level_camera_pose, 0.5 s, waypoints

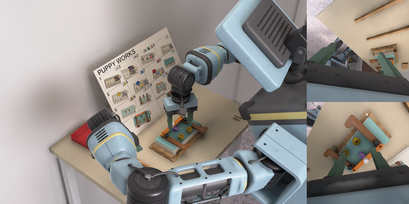R 86 976 1076, 1 100 0, -97 1 -26, 62. L -53 955 879, 50 86 6, -14 1 99, 110. Base. Camera 1068, -1 63 78, 100 1 0
R521744519501600500403501474062 L487739470550586506486501599110 B500500500

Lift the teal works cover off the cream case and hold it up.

R521746523501600500422501563097
